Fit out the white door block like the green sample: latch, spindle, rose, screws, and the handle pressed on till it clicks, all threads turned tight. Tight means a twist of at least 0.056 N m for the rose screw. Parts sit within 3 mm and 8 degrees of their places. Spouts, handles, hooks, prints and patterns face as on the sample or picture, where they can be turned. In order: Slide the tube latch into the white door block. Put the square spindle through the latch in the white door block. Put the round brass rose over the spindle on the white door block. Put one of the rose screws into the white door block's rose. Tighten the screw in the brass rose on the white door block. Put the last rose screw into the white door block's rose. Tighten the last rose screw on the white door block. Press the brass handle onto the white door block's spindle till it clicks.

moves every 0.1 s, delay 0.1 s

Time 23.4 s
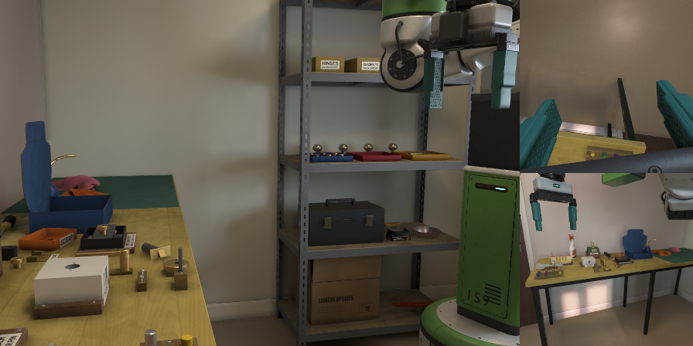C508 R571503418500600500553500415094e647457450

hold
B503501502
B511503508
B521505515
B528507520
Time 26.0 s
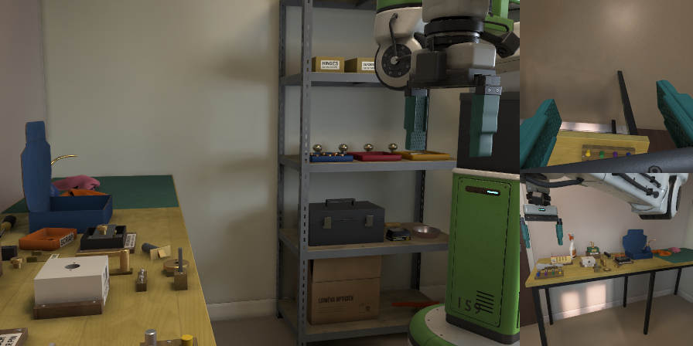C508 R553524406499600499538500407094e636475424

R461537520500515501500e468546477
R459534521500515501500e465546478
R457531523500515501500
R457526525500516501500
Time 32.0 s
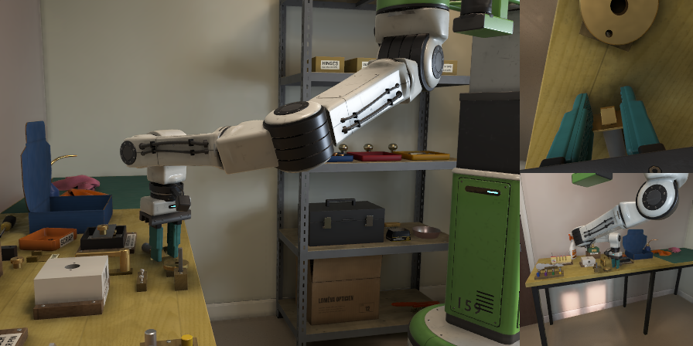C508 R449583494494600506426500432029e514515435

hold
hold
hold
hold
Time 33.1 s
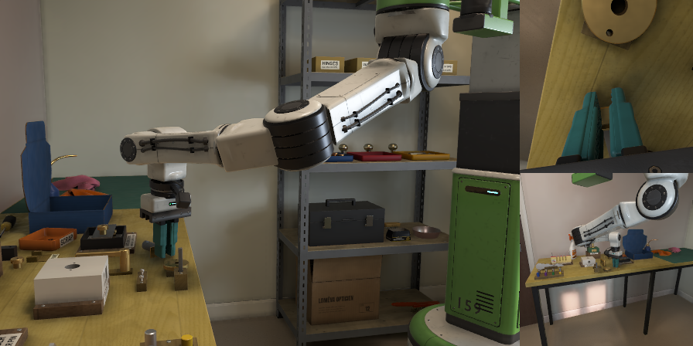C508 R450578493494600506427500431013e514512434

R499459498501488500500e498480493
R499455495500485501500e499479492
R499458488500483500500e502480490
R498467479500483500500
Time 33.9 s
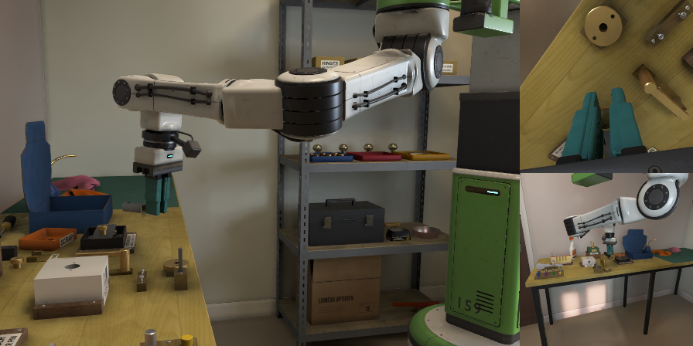C508 R448556477491599505461501408013e521502424

R495500452500484500500e517497487
R495499457500486500500e513496490
R496499468500490501500e509496493
R498499480500494501500
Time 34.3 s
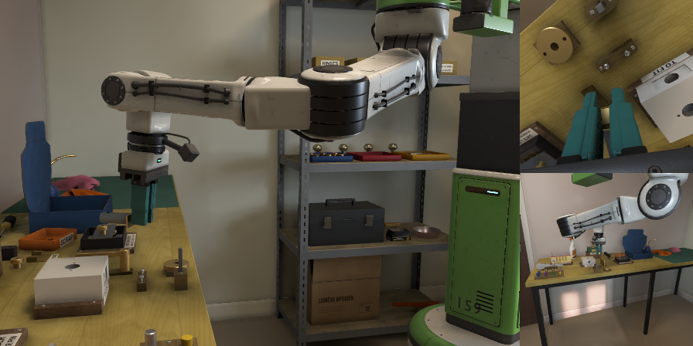C508 R445556458490599503482501402013e526501420

R500499490
R500499497499499500500
hold
hold
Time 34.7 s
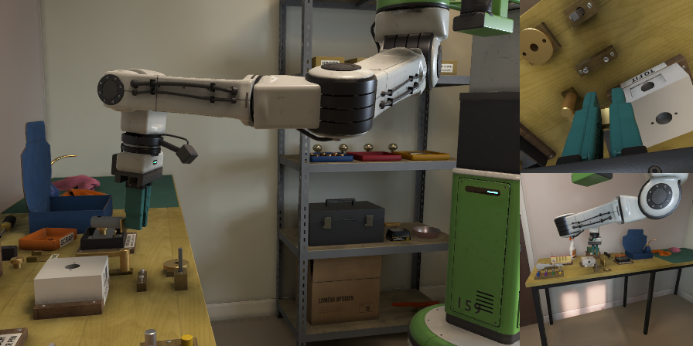C508 R445556454489599502486500401013e527501420

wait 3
R500500501
hold
R499499501
hold
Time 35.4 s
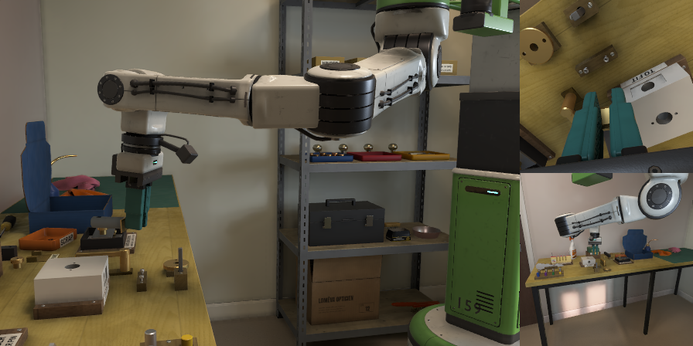C508 R445556454489599501486500401013e527501420

hold
hold
R507502497500498501500
R515505493500494500500
R524513487501489500500
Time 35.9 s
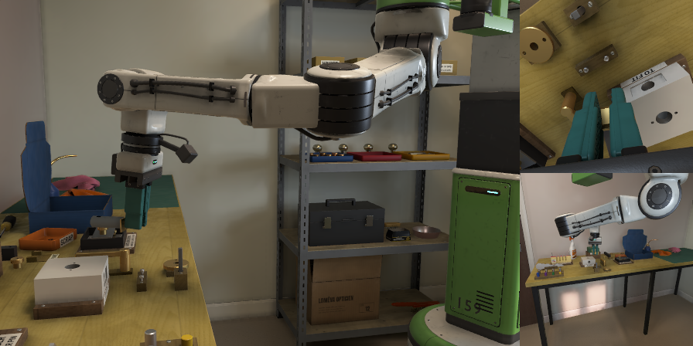C508 R448557453489599501489500401013e529502418

R529520484500486500500
R525528485500485500500
R515532491500485500500e517516497
R505532496500487500500e507516502
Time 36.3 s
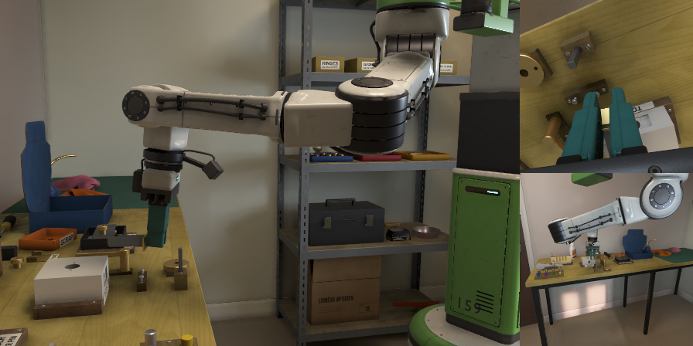C508 R456566448489599499508500400013e539509415

R500527498500490500500e501514505
R494517498500494500500
R491508498
R492501498
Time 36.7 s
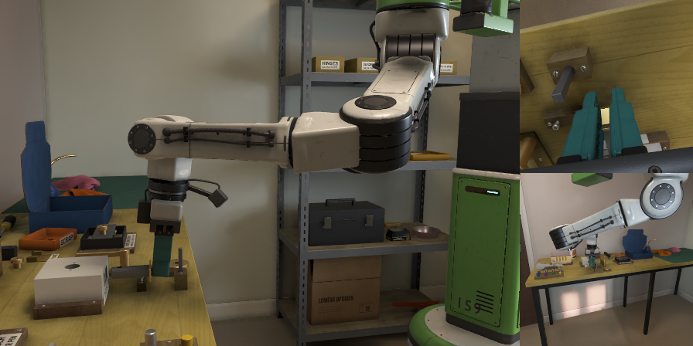C508 R455576446489599498520500402013e538513417

R495499499
R496499499
R496499499
R496499499
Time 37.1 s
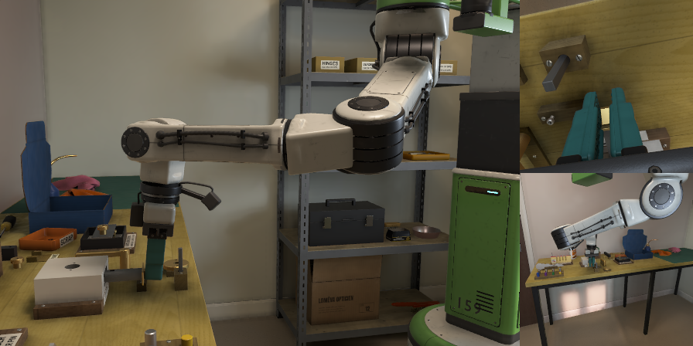C508 R453576446489599498520500402013e537513418

R496499500
hold
hold
hold
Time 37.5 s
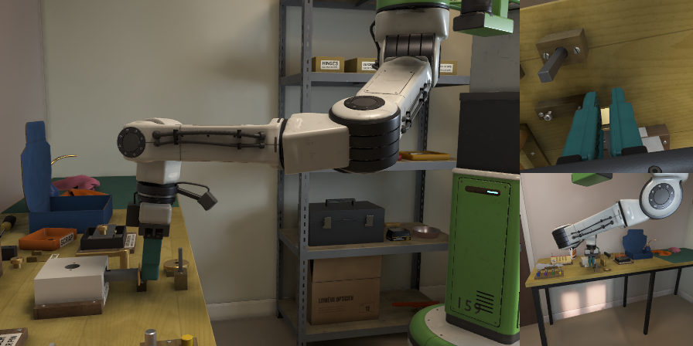C508 R452576446489599498520500402013e536513418

R498499500
R496499499
R494500499
R493500499
R493499499
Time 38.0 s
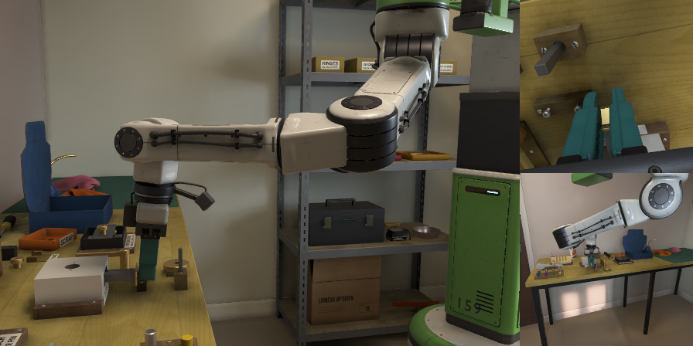C508 R450576445489599498520500402013e534512419

R494499499
hold
hold
hold
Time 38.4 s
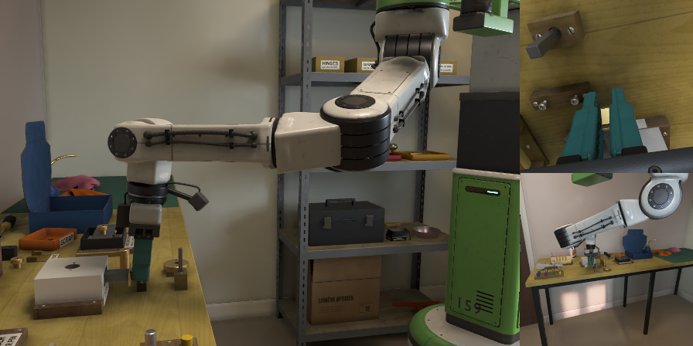C508 R448576445489599498520500402013e533512420

R495499499
R490499498
R483499497
R480499496
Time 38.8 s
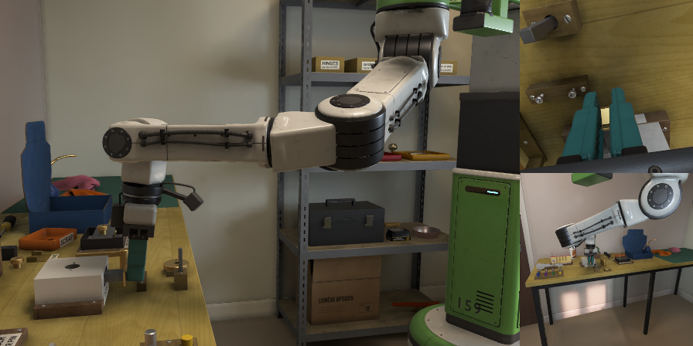C508 R443576444489599498520500402013e530512422

R483499497
R489500498
R494500499
R496499499
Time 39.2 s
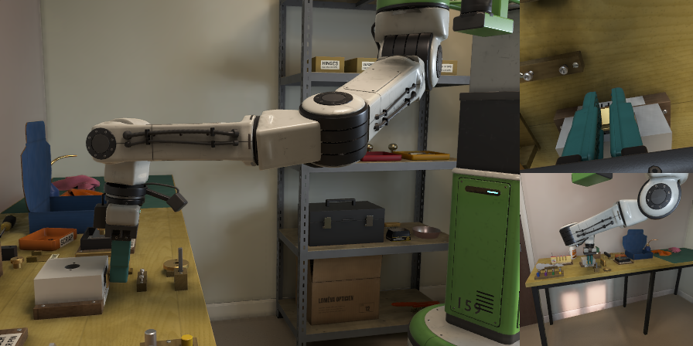C508 R439576443489599498520500402013e526511424

R497499500
R497500500500500500512
R498500500
hold
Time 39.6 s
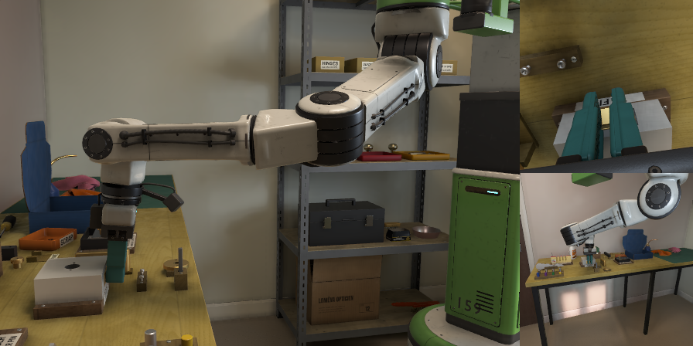C508 R438576443490599498520500402013e525511425

hold
hold
hold
hold
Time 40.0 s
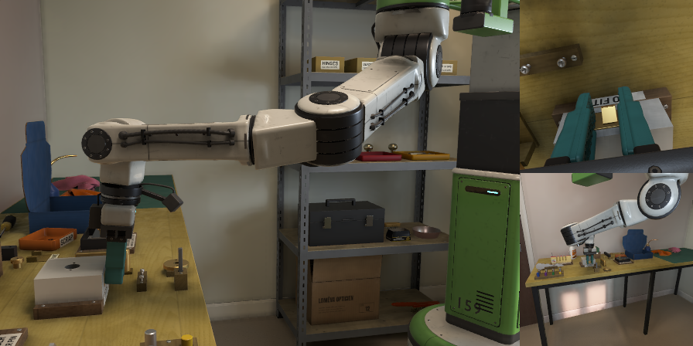C508 R438576443489599498520500402025e525511425

R499499500
R498499500
R497499499
R496499499
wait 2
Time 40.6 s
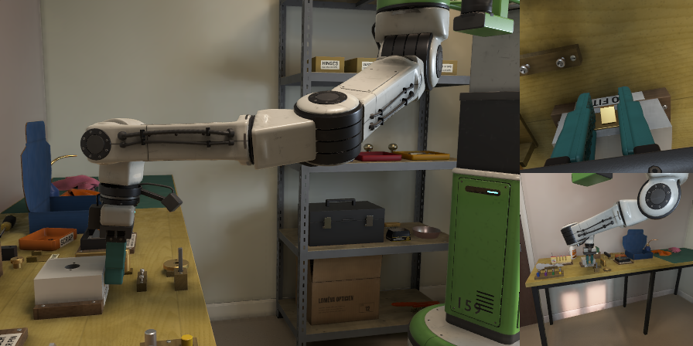C508 R438576443491600498520500402025e524511425

hold
R501498500
R506494502e507496493
R513483504500500500500
R519472505500500498500
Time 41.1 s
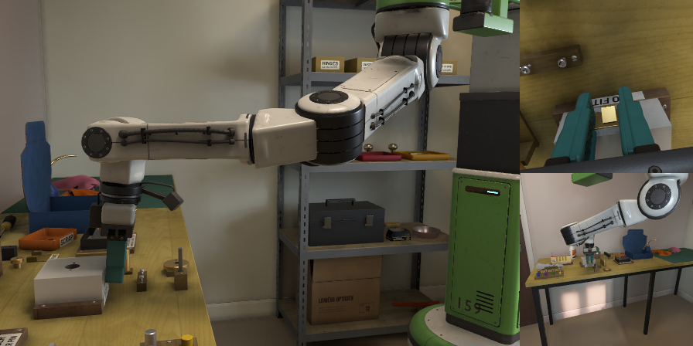C508 R439574443490599498520500402025e526509423

R528467511501500496500
R536470517501500494500
R541480522501500494500e517493488
R541490523501501495500e517498490
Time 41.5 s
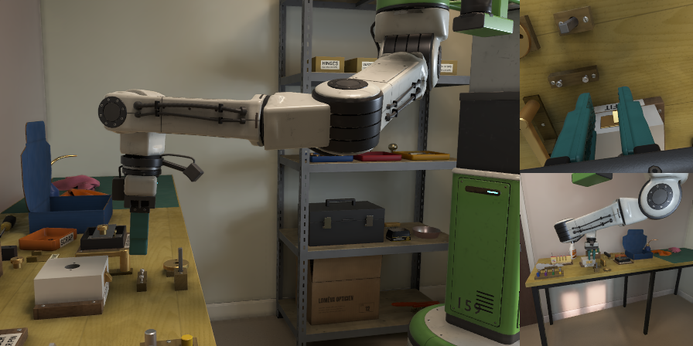C508 R454561450496600499520500402025e532505418

R532497519e514502493
R520500513501500497500
R510501507
hold
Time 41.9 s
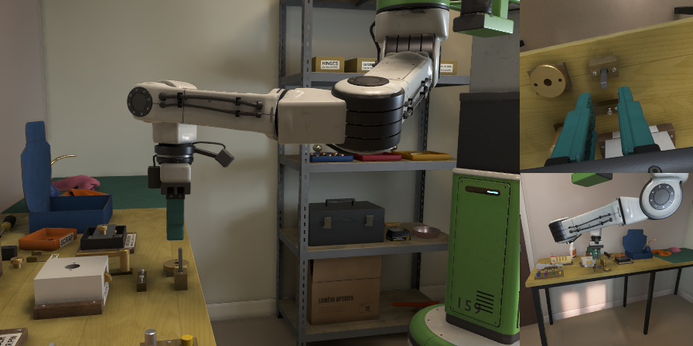C508 R463561455499600500520500402025e536506416

hold
hold
R500505499500500500493
R501510499
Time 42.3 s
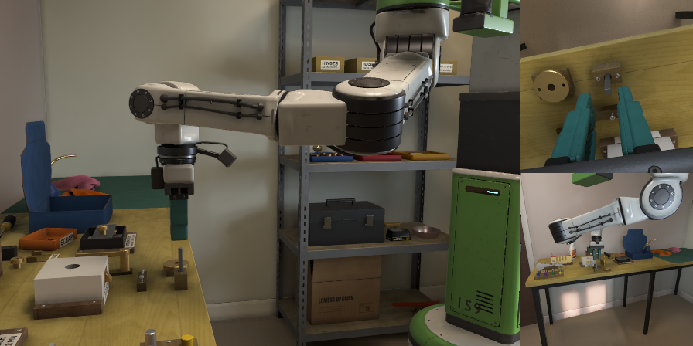C508 R464561455500600500520500402025e536507416

R501516499
R501518500
R500517500
R500513500
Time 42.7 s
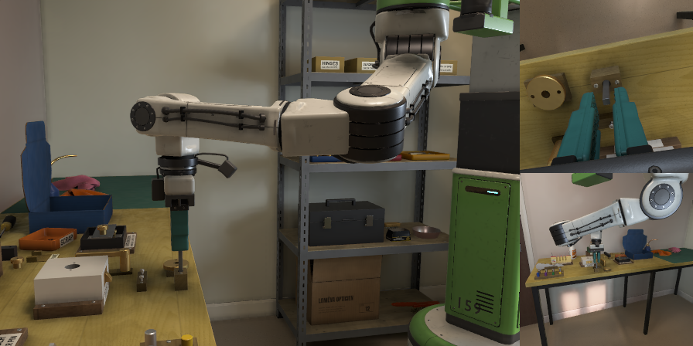C508 R464568455500600500520500402018e537510417

R500507500
hold
hold
R500500500500500500482
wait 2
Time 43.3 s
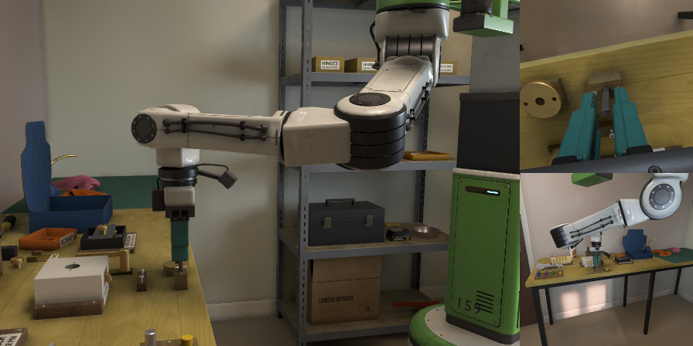C508 R464570455500600500520500402018e538512417

hold
hold
hold
hold
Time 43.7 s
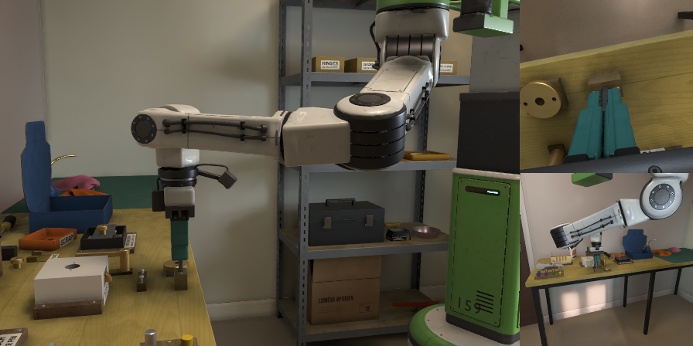C508 R464570455500600500520500402006e538512417

hold
R500492501
R500484501
R500476500e498486496
R498470499e496482496
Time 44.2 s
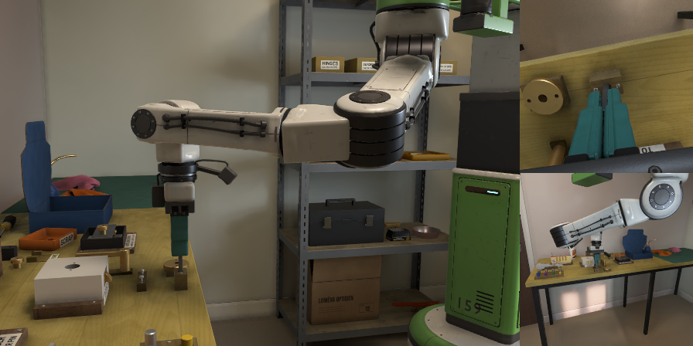C508 R464565455500600500520500402005e537509416

R488465495e489479499
R476465491e481477503
R462477486e472481510
R451490482e468486516
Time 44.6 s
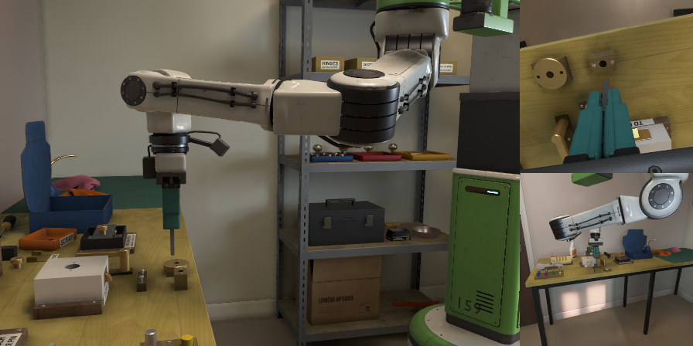C508 R457553452500600500520500402005e530500418

R446499480e463488522
R445501480
R447502480
R452502482
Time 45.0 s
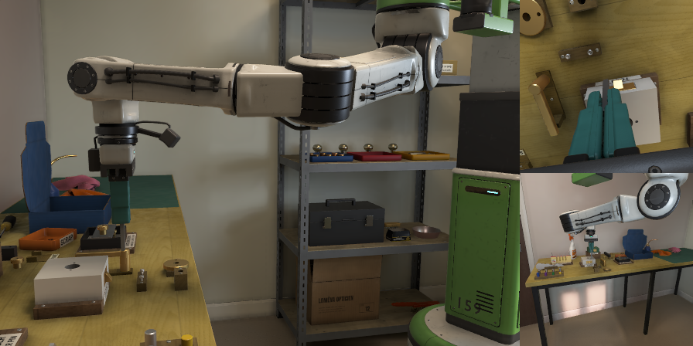C508 R435552445501600501520501402005e514496429

R464502486
R477501491
R489501494
R496500498
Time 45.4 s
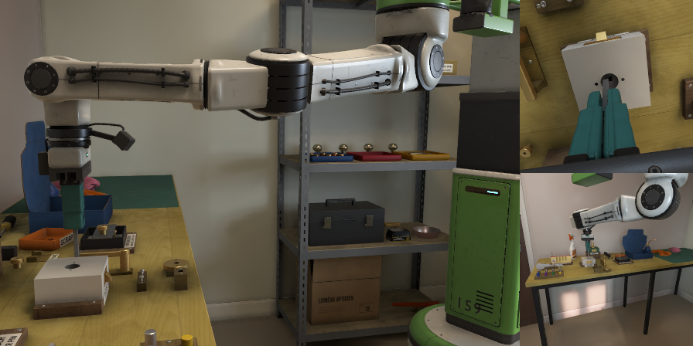C508 R422552440500600501520501402005e504493438

hold
R500500500
hold
R501503500
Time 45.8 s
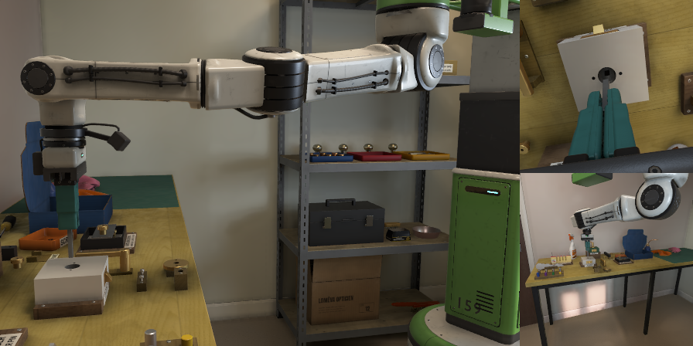C508 R421553439500600500520500402005e504493438

R501508501
R500513501
R500515501
R500512500
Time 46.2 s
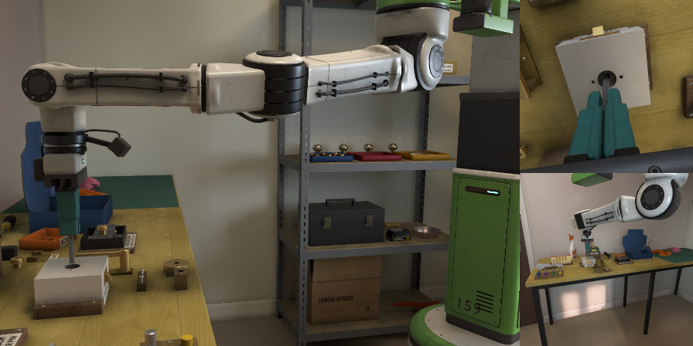C508 R421557440500600500520500402005e504495439

R500508499
R500504500
R500503500
R500503500
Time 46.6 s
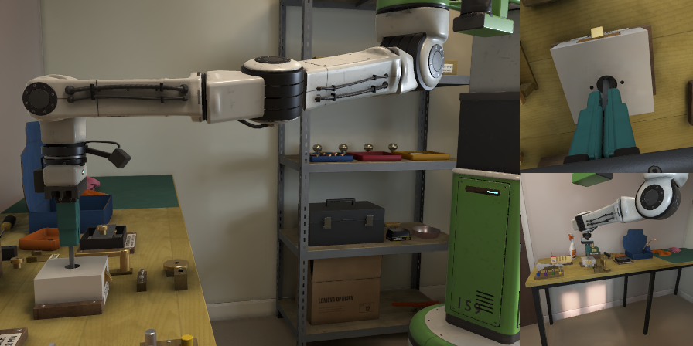C508 R422560440500600500520500402005e504497439

hold
hold
hold
R500504500
R500509500
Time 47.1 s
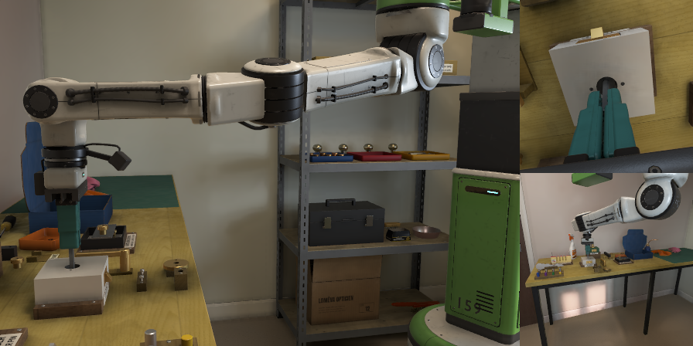C508 R422562440500600500520500402005e504497439

R500513501
R500513501
R500510500
R500506500500500500518
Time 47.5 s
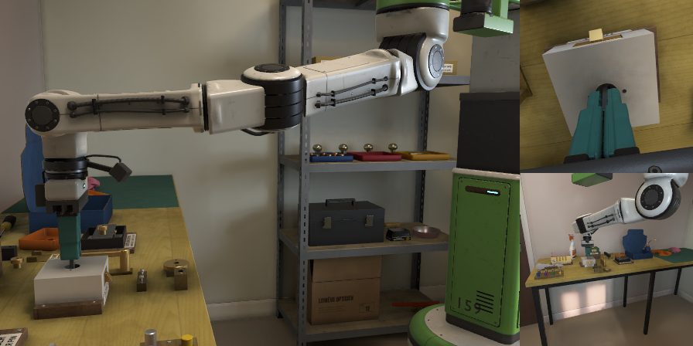C508 R422566440500600500520500402005e504500440

hold
hold
hold
hold
hold
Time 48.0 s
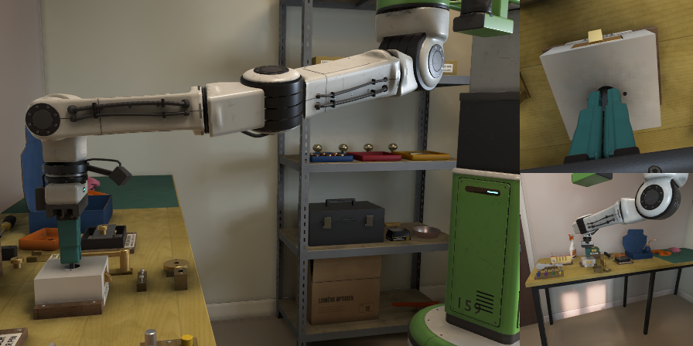C508 R422567440500600500520500402010e504500441

hold
hold
hold
hold
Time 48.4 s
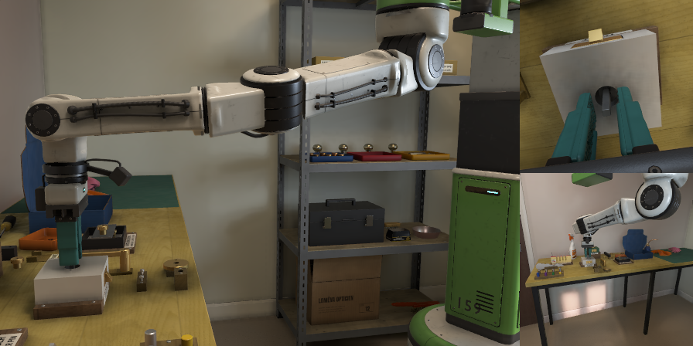C508 R422567440500600500520500402023e504500441

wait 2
R500494500
R501487501500500500540e500491496
R504479505500500500540
R511476510500500500540
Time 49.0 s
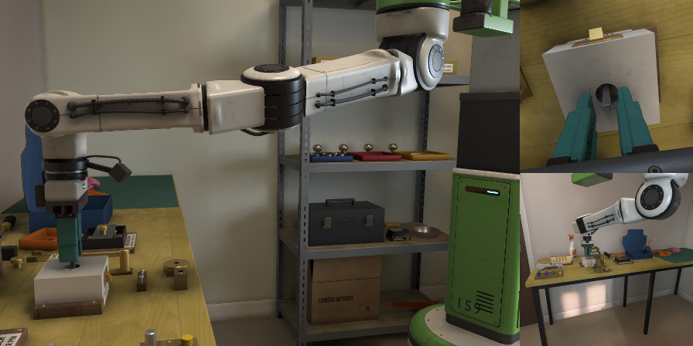C508 R422562440500600500520500402025e505497439

R523481521500500500540
R533489531500500500533
R538496536e526508477
R540499537e523508481
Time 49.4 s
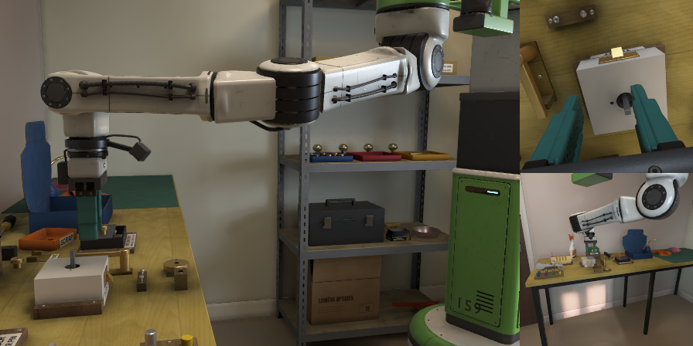C508 R434557451499600499520499402061e514499429

R540500538e520508485
R540502539
R539506537
R536514535
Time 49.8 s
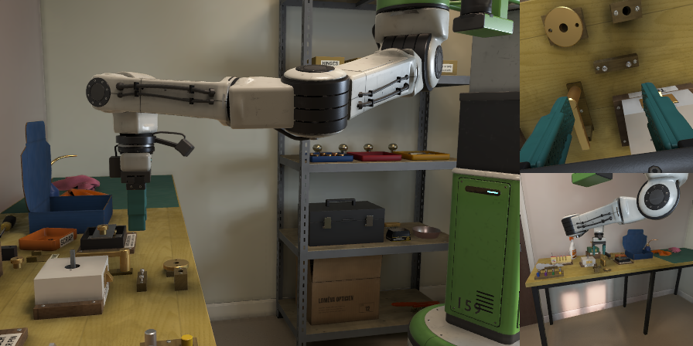C508 R450558466499600499520499402067e521503424

R528526527e511520499
R519534518e508520502
R510531509e505516503
R504521504
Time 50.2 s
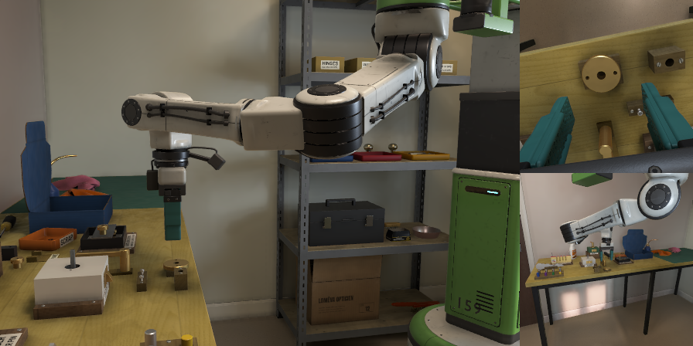C508 R459568474500600500520500402067e525511425

R500509500
R500503500
hold
hold
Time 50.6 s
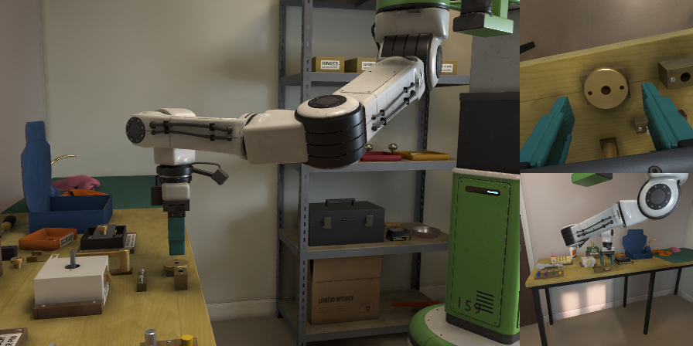C508 R459572475500600500520500402067e525512425

R500504500500500500494
R499509500
R500514500
R500515500
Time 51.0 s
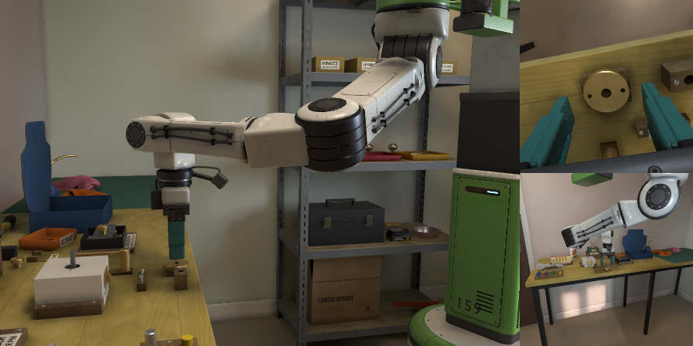C508 R459576475500600500520500402061e525514426

R500515500
R500512500
R500506500
hold
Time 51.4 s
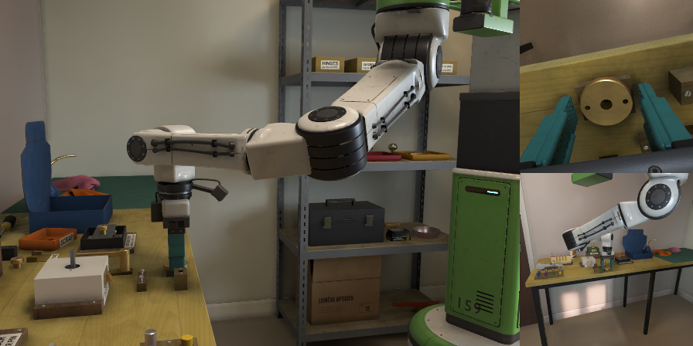C508 R459580475500600500520500402061e526517426

hold
R500500500500500500460
R500500500500500500460
R501500500500500500460
hold
R500499500500500500460
R500499500500500500460
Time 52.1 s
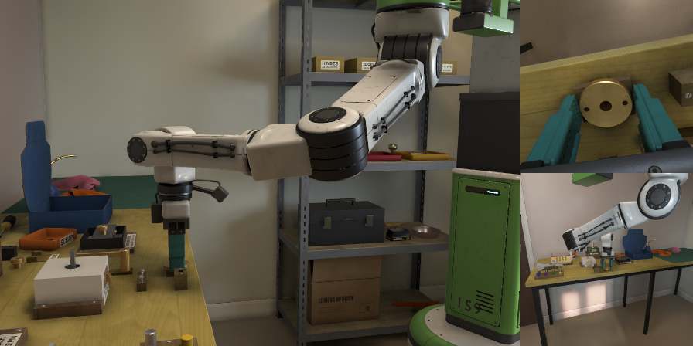C508 R459580475500600500520500402048e526517426

R500499501500500500490
R500499501500500500490
R500500500500500500490
hold
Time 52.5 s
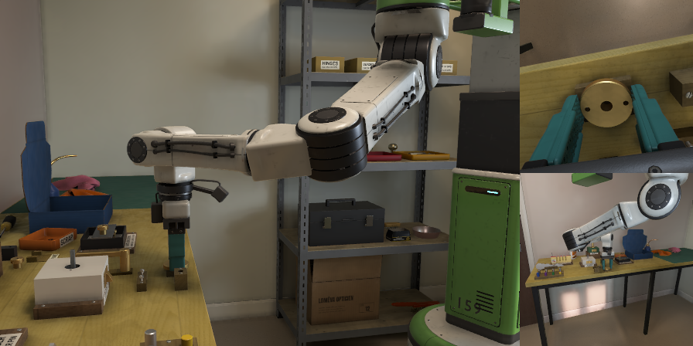C508 R459580475500600500520500402048e526517427

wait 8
R500493500
R500485499
R499472498e498484494
R497462495e496478493
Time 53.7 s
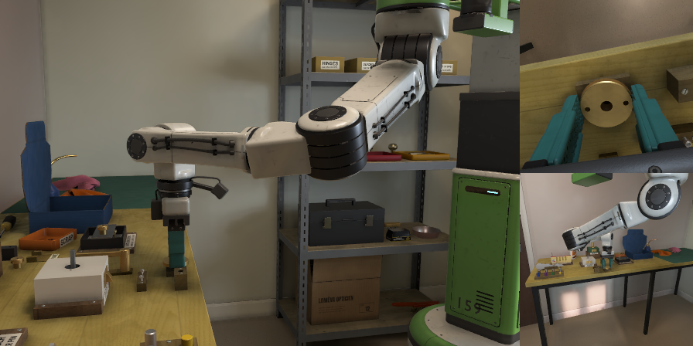C508 R459575474500600500520500402048e526514425

R492456486e496475492
R486458476e497475492
R480467466e497478494
R476478460e496482497
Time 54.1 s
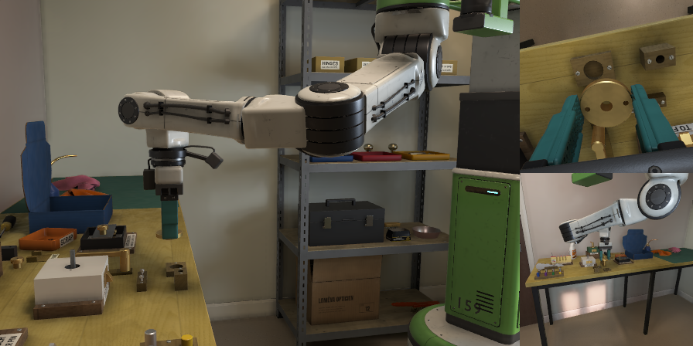C508 R454558465500600500520500402048e524504422

R475489458e497488499
R477495460e496489500
R483499469
R489499480
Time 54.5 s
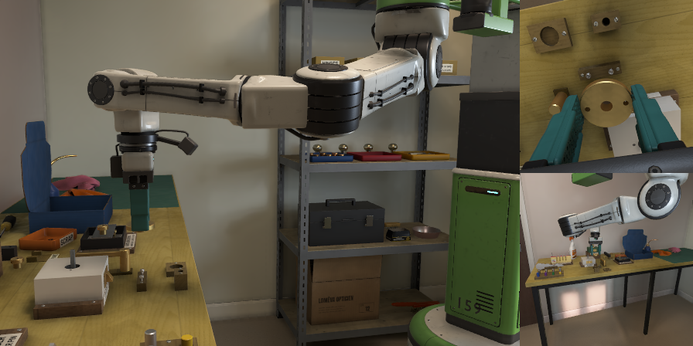C508 R445556451500600500520500402048e522499422

R495500492
hold
R500499500
R500499500
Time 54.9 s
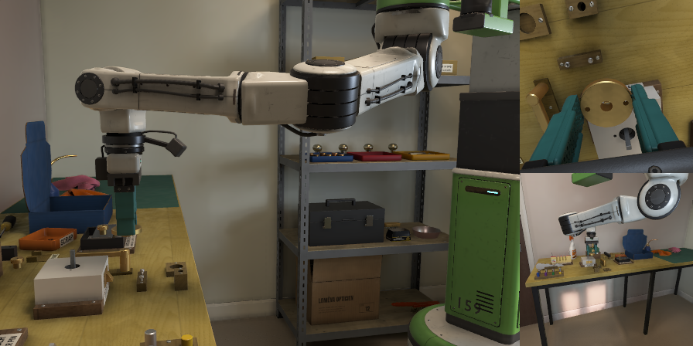C508 R443555447500600500520500402048e522499423

hold
R497500499
R492499498
R482499494
R471499489
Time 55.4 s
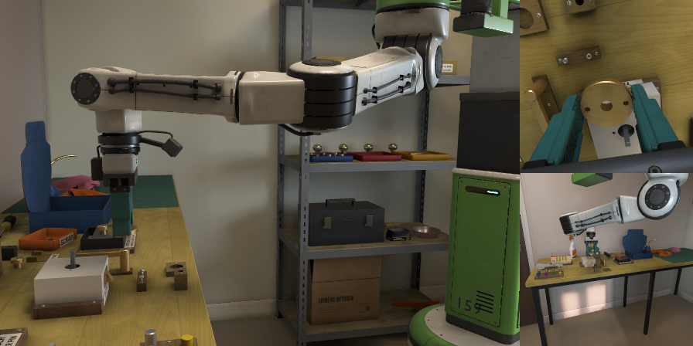C508 R438556445500600500520500402048e519499425

R463500486
R461500485
R468503487
R480509492
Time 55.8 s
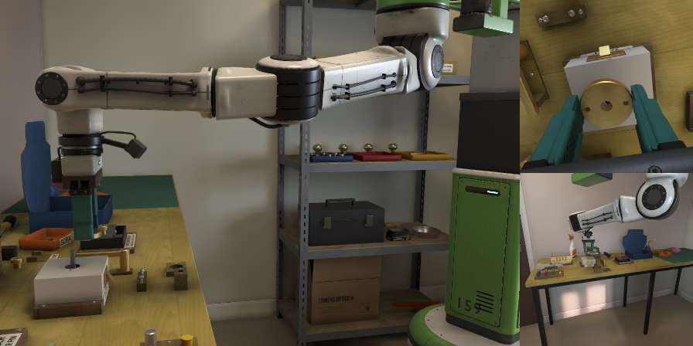C508 R425556441501600500520500402048e507496436

R491511496
R497509499500500501500
R500506500
R500504500
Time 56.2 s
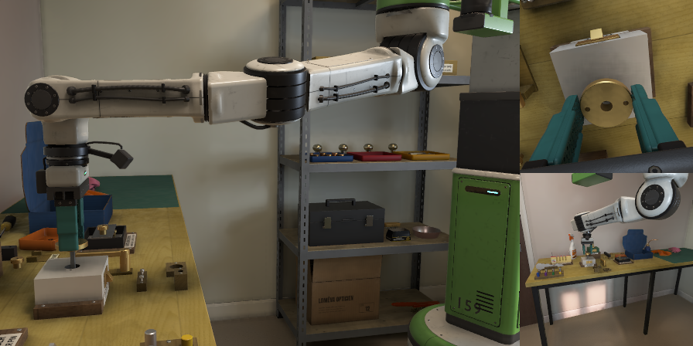C508 R422560440500600500520500402048e505497438

R500502500
hold
hold
hold
hold
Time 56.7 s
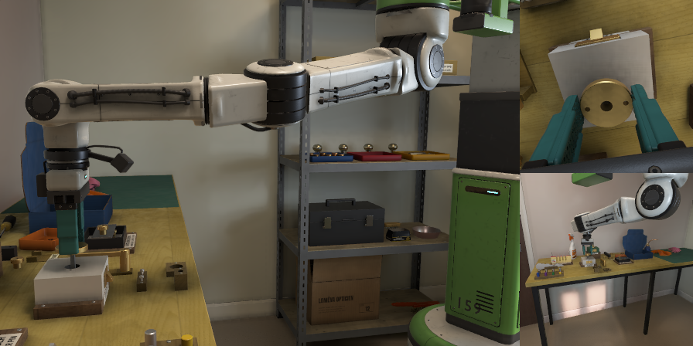C508 R422561440500600500520500402048e505498438

hold
R500500500
R500503500
R500506501
R500507501
R500507500
